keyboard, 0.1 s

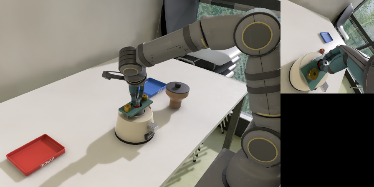R 14 461 748, 0 100 0, 33 0 94, 15, tips 12 24 105, 20 51 105, 5 53 105. Base. Camera 1334, 3 50 87, 100 -6 0

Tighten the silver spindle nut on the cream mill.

> e1 x15
